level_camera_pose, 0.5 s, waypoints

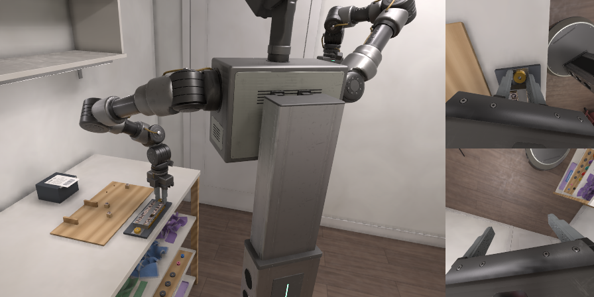R 482 251 1386, 0 100 0, -96 0 -30, 110. L -232 713 1097, 0 100 0, 83 0 -56, 29. Base. Camera 742, 2 39 92, 100 -4 0
R621563596500600500404500470110 L442678524500600500583500444029 B500500500

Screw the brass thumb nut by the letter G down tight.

L442678524500600500592500538015
